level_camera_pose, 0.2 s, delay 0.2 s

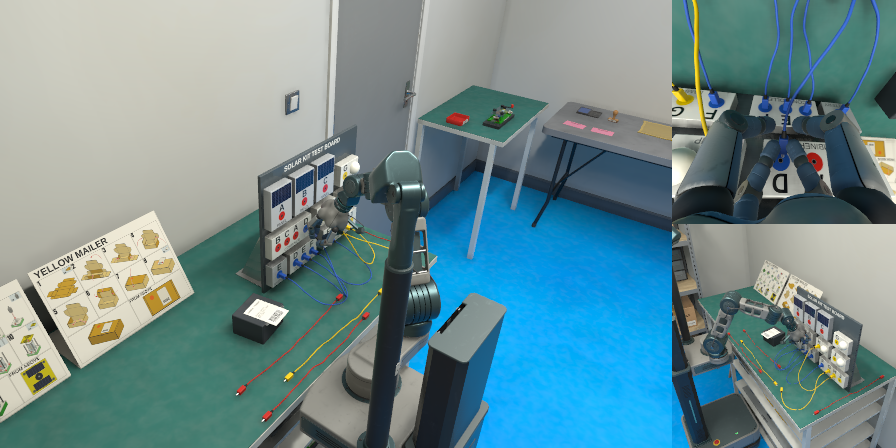R -15 1042 1574, -45 87 22, -87 -36 -35, 27, tips 0 -28 158, 28 0 158, 0 17 159, -20 0 160. Base. Camera 1214, 2 53 85, 100 -4 0
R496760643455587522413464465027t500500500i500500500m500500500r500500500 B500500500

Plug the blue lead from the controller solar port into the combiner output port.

R494760645456586524412464468012t500499500m500485493r517500492
